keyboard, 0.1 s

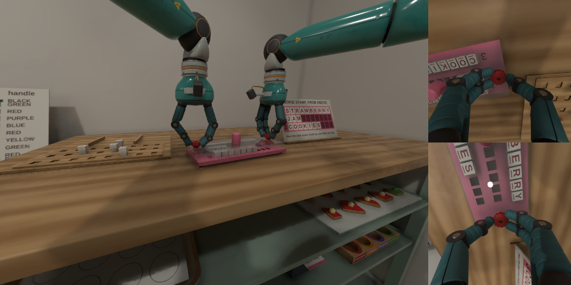R 175 81 450, 0 100 1, -29 -1 96, 18, tips 0 -18 145, 12 17 146, -12 18 146. L -48 82 356, -2 100 0, -99 -2 -16, 19, tips 0 19 145, 12 -18 147, -12 -17 147. Base. Head -14 14. Camera 135, 0 24 97, 100 0 0

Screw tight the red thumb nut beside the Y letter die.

R> e12 x16 L> d1 w1 e12 x17 middle 0 1 0
